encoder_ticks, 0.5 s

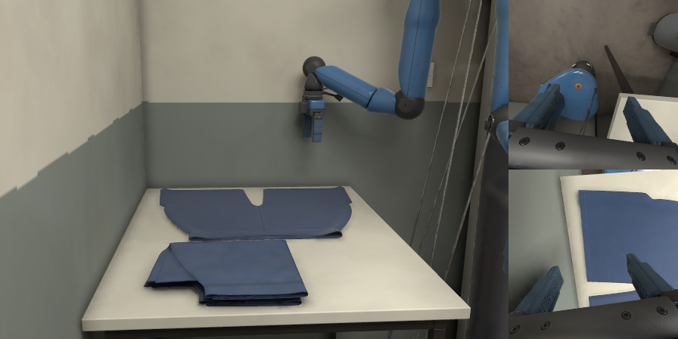R joints 37 -4 119 0 -115 -37, 334 -403 194, 0 0 -100, 0 100 0, 94. L joints 67 0 98 3 -106 -169, 215 511 105, 0 -15 -99, 98 -21 3, 94. Torso joints 816. Base. Camera 866 1216 466, -20 -95 -22, -98 20 1
2464,2004,3402,2048,738,1632,94,2815,2045,3168,2084,840,125,94,816,0,0,2048

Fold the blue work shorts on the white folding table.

2463,2004,3402,2048,738,1633,94,2722,2018,3140,2161,801,138,94,816,0,0,2048
